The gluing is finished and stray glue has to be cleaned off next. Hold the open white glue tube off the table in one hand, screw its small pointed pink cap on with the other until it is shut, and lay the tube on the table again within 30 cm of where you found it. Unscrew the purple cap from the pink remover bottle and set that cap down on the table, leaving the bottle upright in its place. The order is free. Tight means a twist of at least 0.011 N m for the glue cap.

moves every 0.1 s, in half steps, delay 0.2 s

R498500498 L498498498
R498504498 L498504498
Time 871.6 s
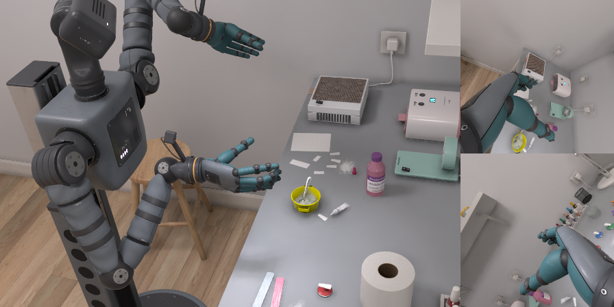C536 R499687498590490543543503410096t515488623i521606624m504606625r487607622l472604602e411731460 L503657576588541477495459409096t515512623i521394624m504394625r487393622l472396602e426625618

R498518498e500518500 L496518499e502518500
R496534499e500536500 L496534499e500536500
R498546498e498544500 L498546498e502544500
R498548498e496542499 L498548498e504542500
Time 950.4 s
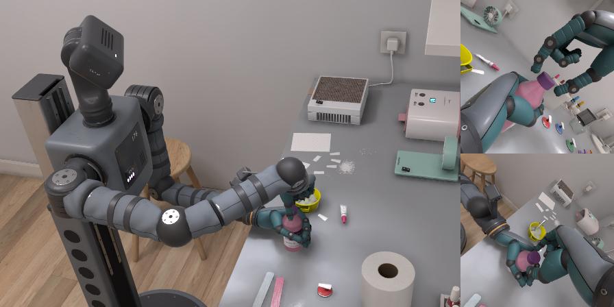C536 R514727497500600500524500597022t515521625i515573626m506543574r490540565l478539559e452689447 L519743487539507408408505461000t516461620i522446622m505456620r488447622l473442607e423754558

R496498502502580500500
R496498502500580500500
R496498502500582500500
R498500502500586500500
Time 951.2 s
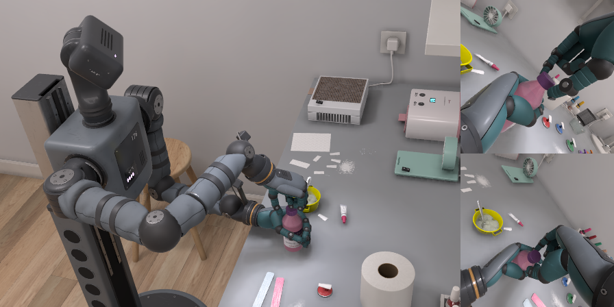C536 R513728497500600500600500504022t515521625i515573626m506543574r490540566l478539560e448682441 L519743487539507408408506461000t516461620i522446622m505456620r488447622l473442607e424754558

R498500502500572500500
R498500502498548502500
R496500500498524502500
R496500500
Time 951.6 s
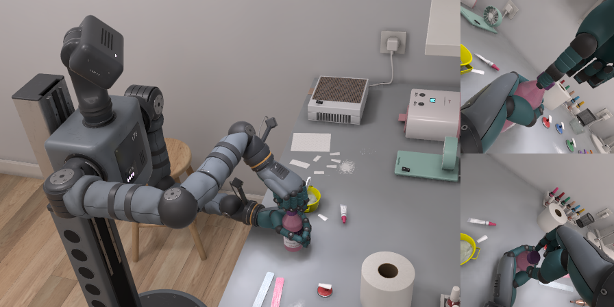C536 R513727497501600501581499442022t515521625i515573626m506543574r490540566l478539560e455681455 L519743487539507408408505461000t516461620i522446622m505456620r488447622l473442607e424754558

hold
hold
Rt500503500i500497500
Rt500506500i500494500
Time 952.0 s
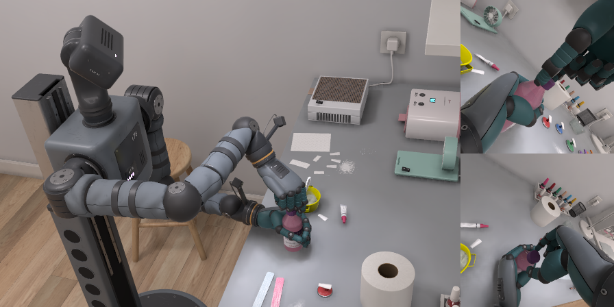C536 R513727497500600500575500433022t515521625i515573626m506543574r490540566l478539560e457681458 L519743487539507408408505461000t516461620i522446622m505456620r488447622l473442607e423754558

Rt500506500i500494500
Rt499506500i500493500
Rt500505500i500498500
Rt500505499i500499499
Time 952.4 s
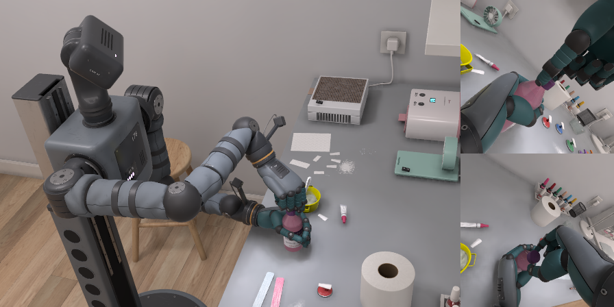C536 R513727497500600500575500434015t515526625i515569626m506543574r490540566l478539560e457681458 L519743487539507408408505461000t516461620i522446622m505456620r488447622l473442607e423754558

Rt500503499i501493499
Rt501508498i502486497m500500498r500500499l501501499
Rt501514496i503480495m500500497r500500497l501500497
Rt501517494i503479493m500500497l501500497
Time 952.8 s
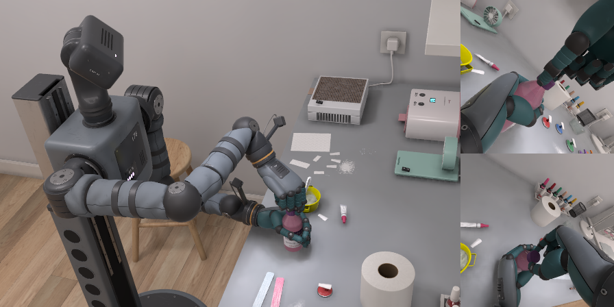C536 R513727497500600500575500434011t515530625i515568626m506544575r490540566l478539560e457681458 L519743487539507408408506461000t516461620i522446622m505456620r488447622l473442607e423754558

R498498500502498500500m500500497r500500497l501500497
R498498500502482500500m500500497r500500497l501500497
R498498500500462500500t502517495i503481494m500500497e488494469
R498498500500436500500m500500497r500501497l500500498
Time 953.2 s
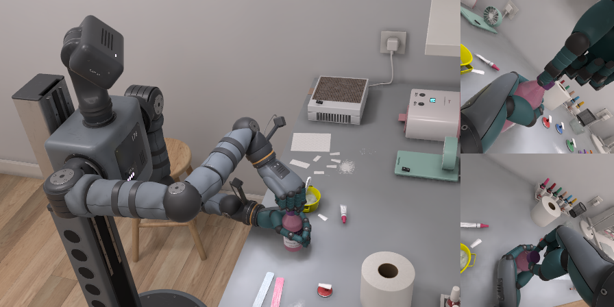C536 R513727497500600500575500434010t515530624i515565626m506544571r490540562l479539556e456681458 L519743487539507408408506461000t516461620i522446622m505456620r488447622l473442607e423754558

R496498500500414500500
R496498500500404500500m500500497r500501497l500501498
R498498500502402500500e467514446
R498498500502408500500t500517495m500500497r500501498e471506457
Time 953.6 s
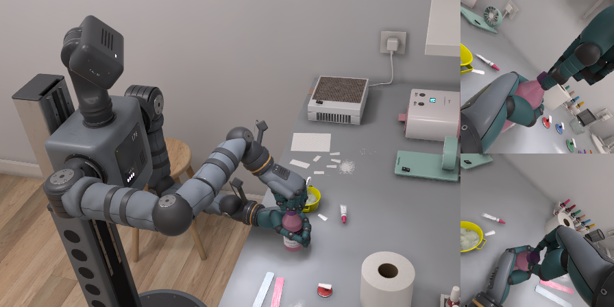C536 R513727497500600500597500475010t516530624i515565626m506544567r490541559l479539554e452682447 L519743487539507408408506461000t516461620i522446622m505456620r488447622l473442607e423754558

R498498500500414500500l500501499 Le504502501
R498498500500418500500
R498498500502420502500m500501499r500501499l500501499
R498500500502422502500
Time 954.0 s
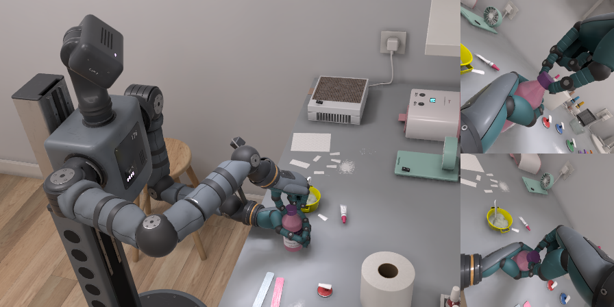C536 R513727497500600500590500544010t516530624i515565626m507544564r490542557l479540552e446684437 L519743487539507408408506461000t516461620i522446622m505456620r488447622l473442607e423753558

R498498502500418500500
R498498502498412500500
R496500502500422500500
R496500500500440500500
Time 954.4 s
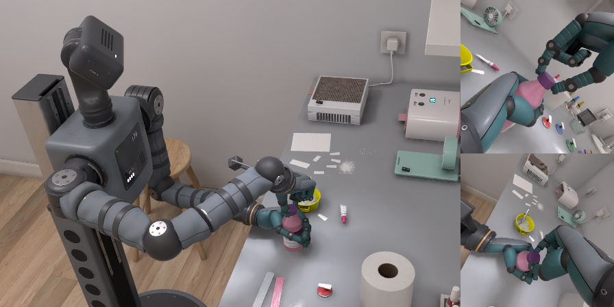C536 R514727497500600500548500588010t515530624i515565626m507545563r490543556l478541551e449689442 L519743487539507408408506461000t516461620i522446622m505456620r488447622l473442607e423754558

R498496500500462500500
R498492500
R496490500
R498488500
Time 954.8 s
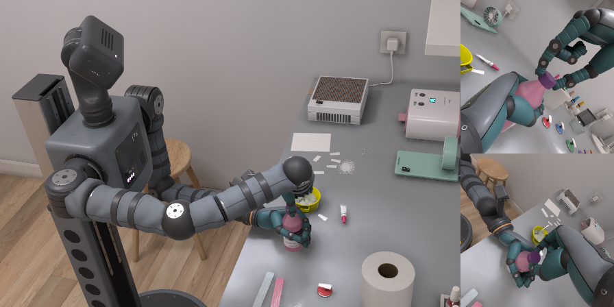C536 R514727497499600501504499600010t514530624i515565626m507545563r490543556l478541551e455689454 L519743487539507408408506461000t516461620i522446622m505456620r488447622l473442607e423754558

R498490500t504517495
hold
hold
hold
